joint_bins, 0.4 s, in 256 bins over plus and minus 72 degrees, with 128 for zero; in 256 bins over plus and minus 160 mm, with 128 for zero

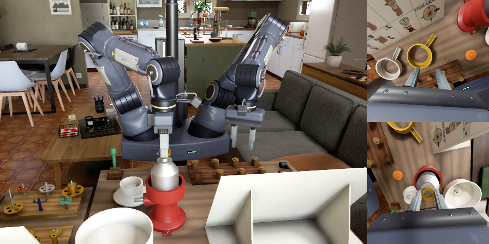R joints -7 40 25 75 -34 81 -45, 518 -74 237, 0 0 -100, 99 -12 0, 33. L joints 13 24 32 101 -34 69 3, 441 178 202, 0 0 -100, -50 -86 0, 42. Torso joints 468. Base. Camera 1280 -120 614, -93 12 -36, 13 99 0

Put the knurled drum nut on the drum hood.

128 128 128 128 128 128 128 0 130 128 129 128 130 125 124 190 128 128 128 128
